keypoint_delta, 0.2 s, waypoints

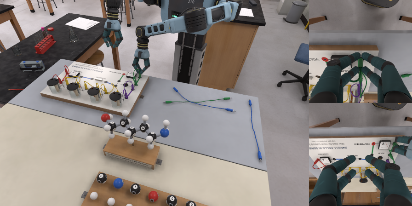R -230 538 1012, -9 95 -29, 96 0 -30, 20, tips 19 -18 131, 19 18 131, -19 18 131, -19 -18 131. L -71 673 952, -9 96 -28, 95 0 -30, 1, tips 19 10 130, 19 -7 130, -19 -10 130, -19 10 130. Base. Camera 1585, 1 70 71, 100 -2 0

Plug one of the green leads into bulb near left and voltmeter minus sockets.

R500500500503499499495499502t500501500i500500500m500500500r500499500 L500498500519500495482500507t500508501i500489501m500489501r500510501 B500500500
